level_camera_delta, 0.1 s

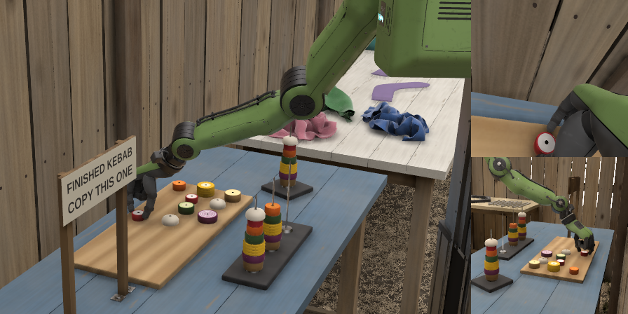R -201 765 1682, -15 98 -15, -71 0 70, 22, tips 15 21 124, 15 72 125, 6 44 74, -10 41 66. Base. Camera 802, 1 35 94, 100 -3 0

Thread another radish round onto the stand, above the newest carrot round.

R501505501500499500494t500504500i500495500m500500500r500500500 B500500500
